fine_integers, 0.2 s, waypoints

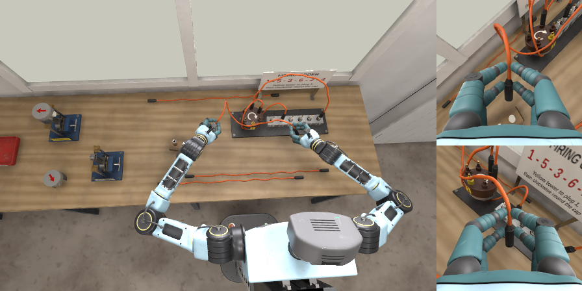R 547 -152 177, 75 39 -53, 59 -77 26, 4, tips 19 -10 131, 19 9 131, -19 13 130, -19 -13 130. L 569 227 214, 70 -42 -59, -66 -70 -28, 4, tips 19 9 132, 19 -11 132, -19 -14 131, -19 12 131. Base. Camera 114 255 1306, 31 -4 -95, -6 -100 2
54736,-15177,17721,-24692,-10423,-14780,362,1858,-1047,13089,1857,935,13115,-1857,1334,13037,-1857,-1316,13046,56895,22693,21436,24558,-11822,13888,350,1870,901,13225,1857,-1069,13199,-1857,-1379,13057,-1857,1247,13056,0,0,0

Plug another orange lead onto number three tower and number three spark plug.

56964,-16400,17273,-24176,-8067,-16763,0,1860,2525,10411,1857,-3822,8435,-1857,-3337,8855,-1857,3400,8777,59181,17192,21349,23632,-9660,15676,0,1872,-2888,10252,1857,3880,8327,-1857,3316,8877,-1857,-3441,8778,-6,-7,-1
